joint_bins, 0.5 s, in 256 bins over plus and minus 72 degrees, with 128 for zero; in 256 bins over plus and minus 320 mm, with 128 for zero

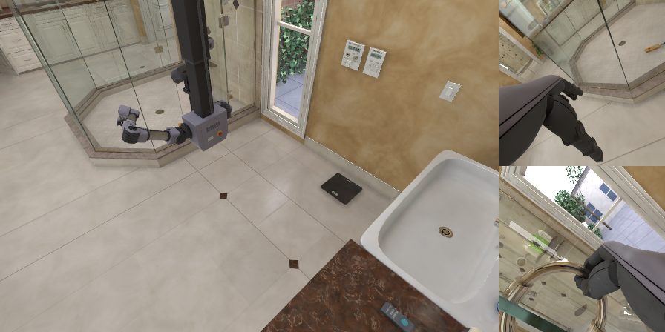R joints 104 -4 89 -61 -98 79, 420 -395 1259, 94 -33 0, -33 -94 0, 0, tips 15 46 121, 21 52 126, 5 46 124, -11 47 122, -29 51 109. L joints 9 119 128 94 -51 44, 455 406 796, 0 0 -100, -100 0 0, 96, tips 15 12 123, 26 -105 124, 5 -106 125, -16 -106 122, -40 -102 103. Torso joints 12. Base. Camera -1402 913 2004, 51 -50 -70, -70 -71 -1

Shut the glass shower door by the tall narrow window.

124 118 99 131 142 158 0 128 128 128 128 128 128 128 128 128 128 128 128 128 128 128 128 128 128 128 128 128 255 128 128 128 128 128 128 128 128 128 128 128 128 128 128 128 128 128 128 128
